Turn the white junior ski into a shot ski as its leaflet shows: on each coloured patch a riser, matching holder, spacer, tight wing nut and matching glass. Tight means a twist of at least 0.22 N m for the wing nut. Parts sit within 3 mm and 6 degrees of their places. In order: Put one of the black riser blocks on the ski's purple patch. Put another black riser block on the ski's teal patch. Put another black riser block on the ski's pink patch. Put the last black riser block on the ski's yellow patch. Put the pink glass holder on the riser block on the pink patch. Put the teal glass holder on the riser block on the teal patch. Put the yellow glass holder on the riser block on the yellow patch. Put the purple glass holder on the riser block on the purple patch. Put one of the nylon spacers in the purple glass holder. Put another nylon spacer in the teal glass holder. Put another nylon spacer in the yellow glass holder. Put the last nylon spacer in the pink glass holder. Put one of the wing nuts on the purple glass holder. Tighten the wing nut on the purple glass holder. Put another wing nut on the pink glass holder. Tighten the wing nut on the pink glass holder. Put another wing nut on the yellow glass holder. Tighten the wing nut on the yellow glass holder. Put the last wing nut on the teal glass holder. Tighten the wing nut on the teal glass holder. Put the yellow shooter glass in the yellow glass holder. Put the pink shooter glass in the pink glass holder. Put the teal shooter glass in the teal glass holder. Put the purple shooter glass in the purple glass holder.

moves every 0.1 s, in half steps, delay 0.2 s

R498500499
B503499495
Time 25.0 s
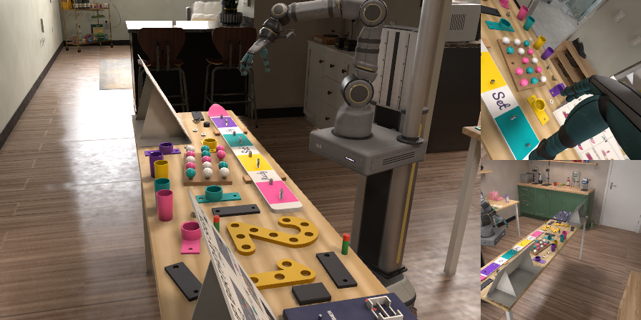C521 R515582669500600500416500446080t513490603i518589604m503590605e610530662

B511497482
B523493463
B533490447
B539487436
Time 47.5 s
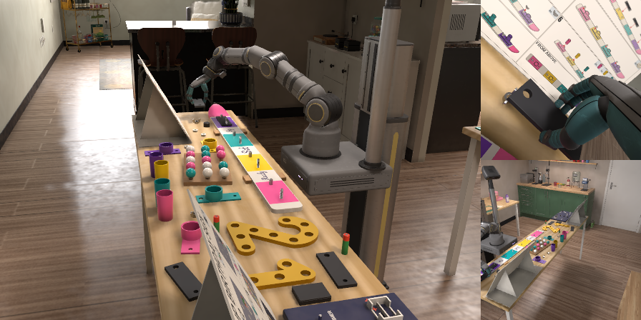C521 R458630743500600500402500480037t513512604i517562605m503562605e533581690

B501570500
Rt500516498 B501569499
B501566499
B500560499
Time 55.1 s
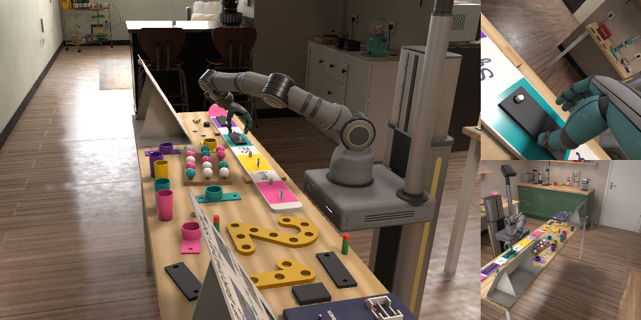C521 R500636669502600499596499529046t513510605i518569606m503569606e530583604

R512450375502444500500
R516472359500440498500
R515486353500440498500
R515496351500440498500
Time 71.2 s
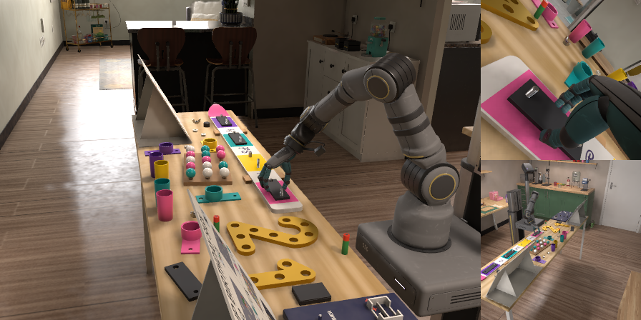C521 R526643557499600500403499474037t513513605i517563605m504563605e581554508

hold
R498500500500498500500t500512498i500492499m501496499
R498498500t500504500i500497500m500499500
R498498500500496500500t500499500i500501500m500501500
Rt500499500i500501500
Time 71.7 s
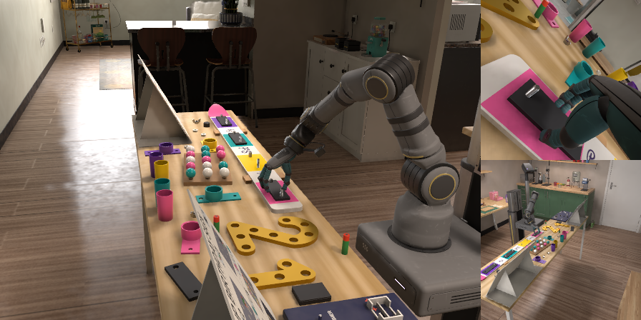C521 R527643557499600500403499474037t513513605i517563605m504563605e580554508

R500496500t500499500i500502500m500502500
R500492498t500498500i500502500m500503500
R500472498500498500500t500497500i500503500m500504500
R500450494t500498500i500503500
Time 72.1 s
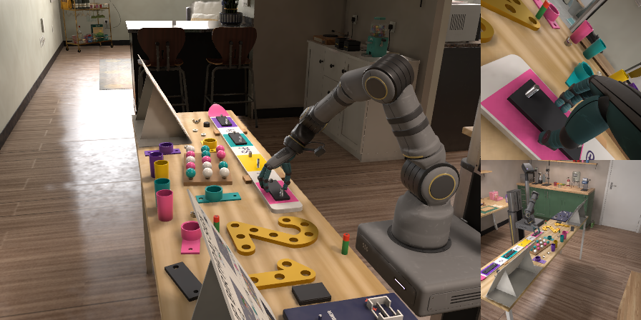C521 R526643557499600500404499472041t513511605i517565606m504565606e580554508

R501424474500496500500i500503500m500503500
R504414448500494500500m500501500
R507430418498494500500
R508458402498494498500e671478574
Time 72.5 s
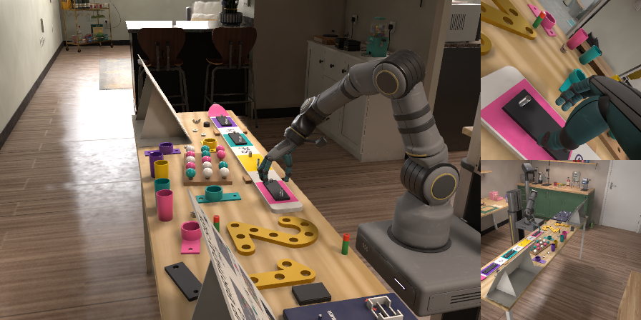C521 R527634555499600500404499471047t513509605i517568606m504569606e585552507

R502480388498494500500t500501500e643496575
R489490376500492500500e594506549
R475492369500492502500e545504514
R461496363500492500500
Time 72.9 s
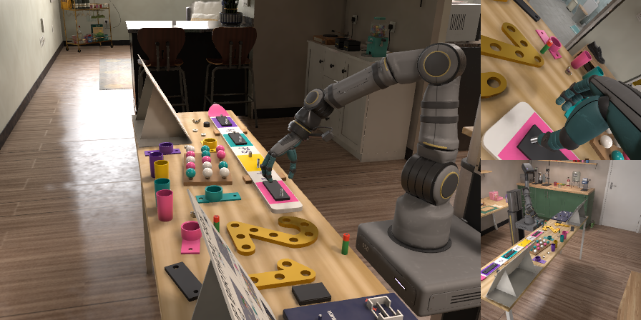C521 R527627539499600499405499468047t513509605i517569606m504569606e611547515

R447498368500492500500
R437500370500490500500
R429500375
R425500377498492502500
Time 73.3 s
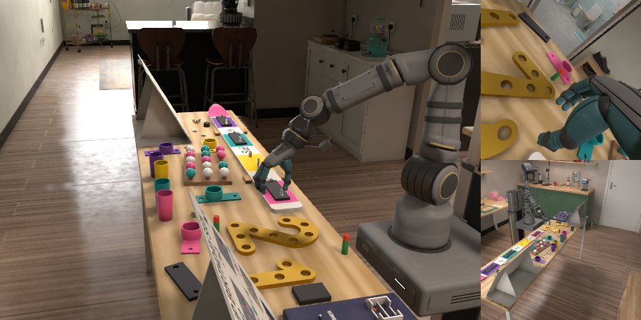C521 R521626518499600500407499464046t513510605i517569606m504569606e615547516

R421500379498492502500
R418500381498490502500
R414500383498490500500
R412500383500492500500
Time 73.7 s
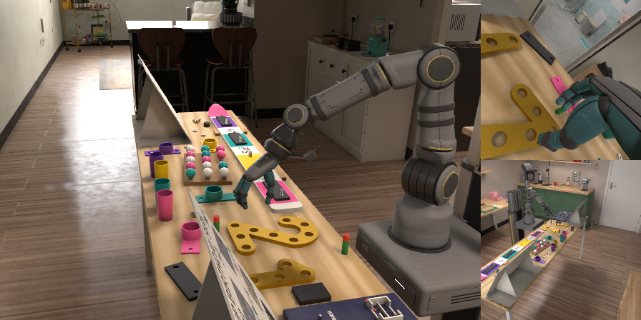C521 R509627498499600500409499459046t513510605i517569606m504569606e604547508

R412502385500492500500
R412502387500492502500
R412504387498492502500
R412508387498492502500e425560429
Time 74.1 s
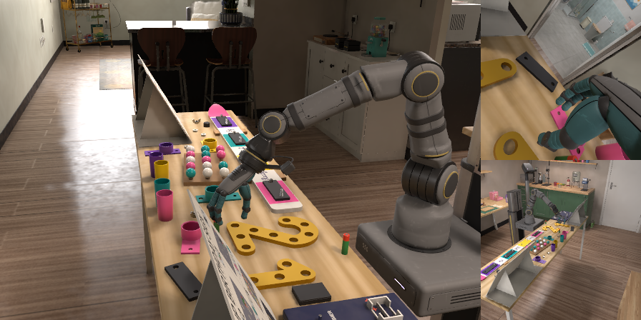C521 R494627479500600500411500455046t513510605i517569606m504569606e591550496

R416518395498492502500
R424528405498492502500
R441538426
R460544451498496502500
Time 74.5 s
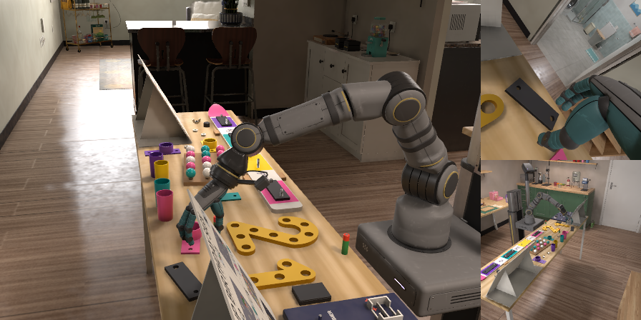C521 R480628461499600500413499451046t513510605i517569606m504569606e579559484

R477540477
R488526492500498502500
hold
hold
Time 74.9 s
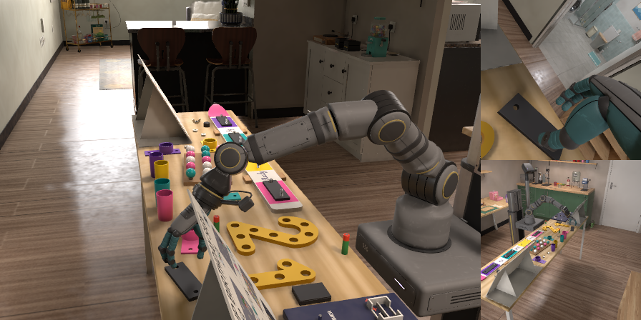C521 R474635453499600499414499449046t513510605i517569606m504569606e571568479

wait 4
R500498504
hold
hold
hold
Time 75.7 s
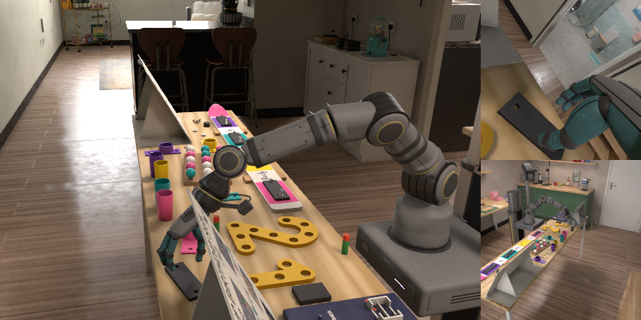C521 R473636453499600499414499449046t513510605i517569606m504569606e570569479

hold
R500514502
R500530504
R500544504
R500548502
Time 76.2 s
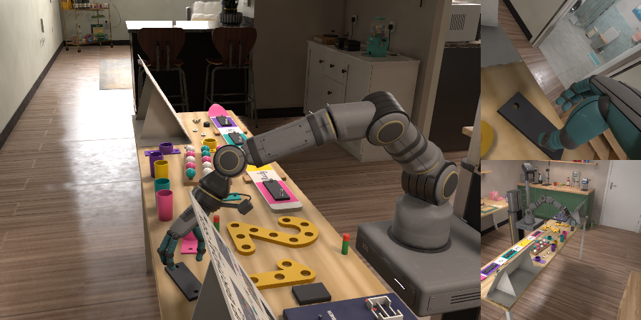C521 R473636453498600499414498449046t513510605i517569606m504569606e570569479

R500542502
R500534502t500503500i500497500m500497500
R500522502t500505500i500495500m500495500
Rm500495500
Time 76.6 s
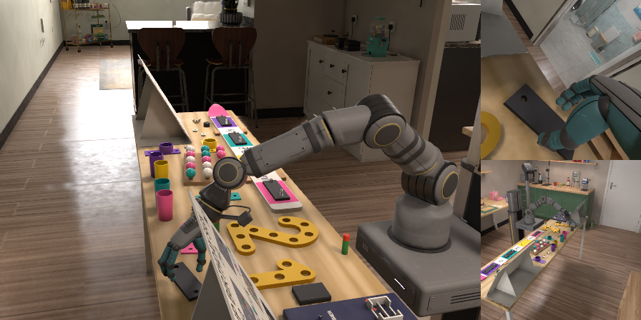C521 R474643453499600500414499449046t513510605i517569606m504569606e568570479

R500504500t500505500i500495500m500495500
Rt500502500i500498500m500499500
R500502500t500508499i500495499m500498499
Rt500514497i500492498m500496498
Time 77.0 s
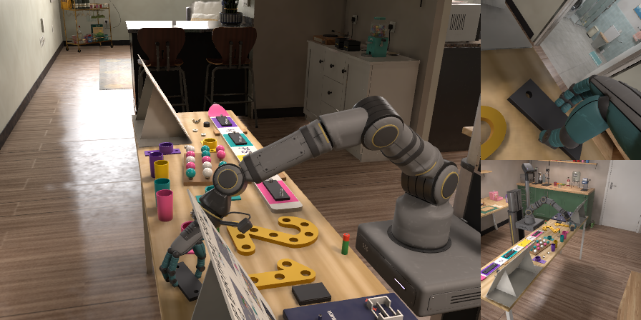C521 R473646454499600499414498449038t513513605i517564605m504565605e567571479

Rt501516497i500491498m500495498
Rt501516497i500490498m500494499
R500488502
R500466504
R503436514500502500500
R507410534500504500500
R514406564500506500500
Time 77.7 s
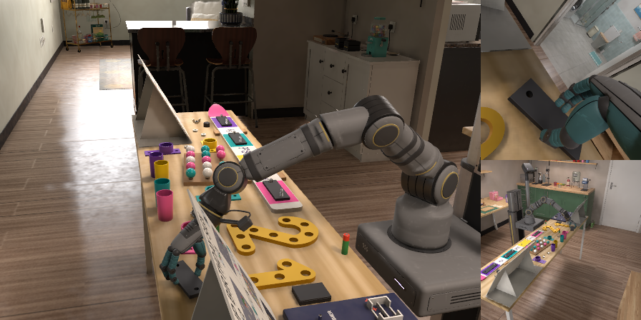C521 R474644454499600500414499449037t513514604i518564605m504564605e568571480

R521418593500508500500e539450535
R526440617500508500500e538452543
R529462631500508500500e534458547
R531480637500506498500
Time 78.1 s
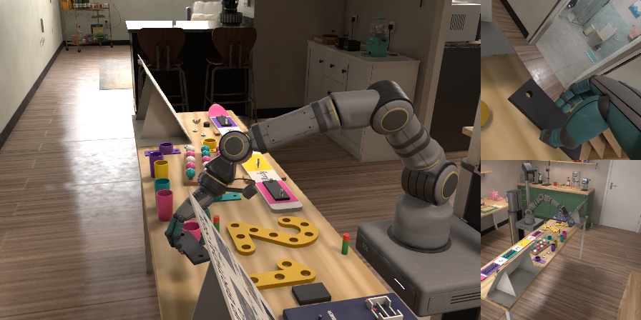C521 R476630464498600500413498451037t513514604i518564605m504564605e573564483

R531490639500506498500
R533496639500506498500
R533498639500508500500
R533500639
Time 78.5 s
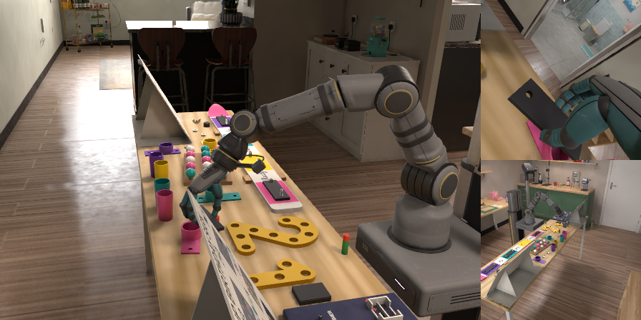C521 R481626486498600499411498455037t513514604i518564605m504564605e578557491

R531500639500506500500
R531500639500506498500
R531500639500508498500
R531498639500508500500
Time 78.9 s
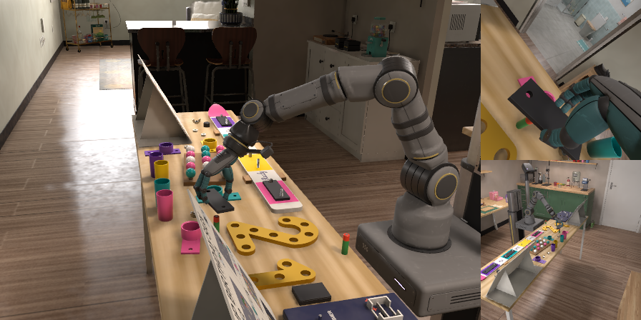C521 R487626508498600499409498458037t513514604i518564605m504564605e581554499

R533498639502508500500e487504530
R533498639502506500500
R531500639502506500500
R531500639500508500500
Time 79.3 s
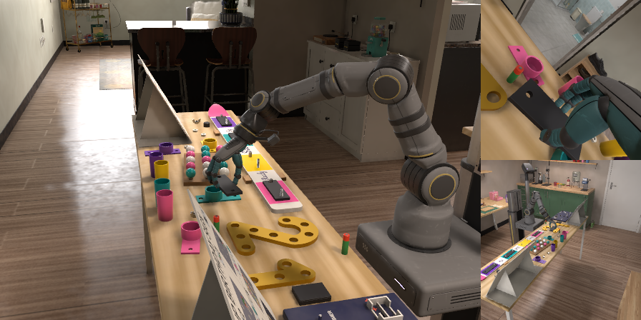C521 R493626531498600499408498462037t513514604i518564605m504564605e580554505

R531500639500508500500
R533500639500508498500
R533500639500506498500
R533500639500506500500
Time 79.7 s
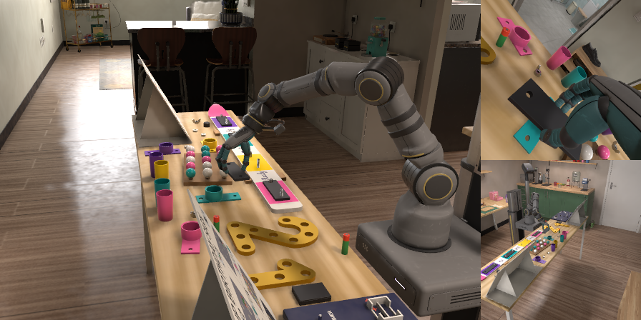C521 R498626553498600500406498466037t513514604i518564605m504564605e576556512

R531500639500506500500
R531500637502508500500
R531500637502508500500
R533502637502508500500
